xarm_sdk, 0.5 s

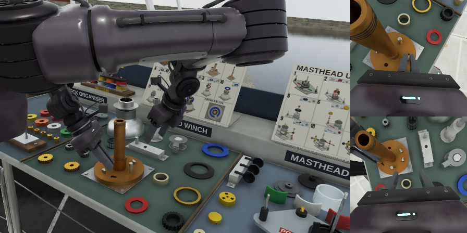R 497 -154 134, 5 42 -91, 99 -13 0, 57. L 378 -75 65, 27 -52 -81, -89 -45 -1, 7. Base. Camera -148 -561 501, 82 44 -37, 50 -86 8
right.set_servo_cartesian([497.3, -153.7, 133.7, -179.9, -25.0, 82.6])
right.set_gripper_position(437)
left.set_servo_cartesian([378.0, -74.5, 64.7, -179.5, -35.7, -63.3])
left.set_gripper_position(58)
base.move(0.0, 0.0, 0.0)

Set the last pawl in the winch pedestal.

right.set_servo_cartesian([497.3, -153.6, 133.7, -179.9, -24.9, 82.6])
left.set_servo_cartesian([382.0, -84.6, 54.0, -180.1, -35.9, -67.9])
left.set_gripper_position(0)
base.move(-0.1, 0.0, 0.0)
